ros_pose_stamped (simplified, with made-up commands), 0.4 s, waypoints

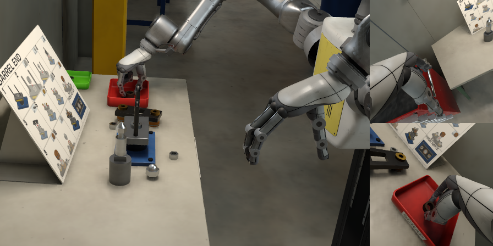R 623 -383 21, 0 0 -100, 96 26 0, 14, tips 15 29 134, 17 71 136, 7 49 67, -11 46 60. L 417 530 319, 0 0 -100, -100 0 0, 104, tips 9 10 133, 25 -112 135, 7 -113 135, -11 -113 131. Base. Camera 725 1292 750, -16 -88 -44, -99 13 8
right_pose: {position: {x: 0.6225, y: -0.3829, z: 0.0213}, orientation: {x: 0.607, y: 0.795, z: -0.001, w: 0.001}}
right_gripper: {position: 0.0144}
right_thumb: {thumb_x: 0.0151, thumb_y: 0.0294, thumb_z: 0.1342}
right_index: {index_x: 0.0170, index_y: 0.0715, index_z: 0.1357}
right_middle: {middle_x: 0.0071, middle_y: 0.0486, middle_z: 0.0673}
right_ring: {ring_x: -0.0107, ring_y: 0.0464, ring_z: 0.0599}
left_pose: {position: {x: 0.4170, y: 0.5302, z: 0.3195}, orientation: {x: 0.707, y: -0.707, z: 0.000, w: 0.001}}
left_gripper: {position: 0.1037}
left_thumb: {thumb_x: 0.0088, thumb_y: 0.0099, thumb_z: 0.1331}
left_index: {index_x: 0.0249, index_y: -0.1125, index_z: 0.1348}
left_middle: {middle_x: 0.0065, middle_y: -0.1126, middle_z: 0.1353}
left_ring: {ring_x: -0.0114, ring_y: -0.1133, ring_z: 0.1313}
base: {forward: 0.0000, left: 0.0000, turn_left: 0.000}

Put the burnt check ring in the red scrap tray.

right_pose: {position: {x: 0.6224, y: -0.3829, z: 0.0213}, orientation: {x: 0.607, y: 0.795, z: -0.001, w: 0.000}}
right_gripper: {position: 0.0243}
right_thumb: {thumb_x: 0.0140, thumb_y: 0.0220, thumb_z: 0.1342}
right_index: {index_x: 0.0170, index_y: 0.0788, index_z: 0.1357}
right_middle: {middle_x: 0.0071, middle_y: 0.0466, middle_z: 0.0743}
right_ring: {ring_x: -0.0107, ring_y: 0.0454, ring_z: 0.0659}
left_pose: {position: {x: 0.4169, y: 0.5300, z: 0.3196}, orientation: {x: 0.707, y: -0.707, z: 0.000, w: 0.002}}
base: {forward: 0.0001, left: 0.0000, turn_left: 0.000}
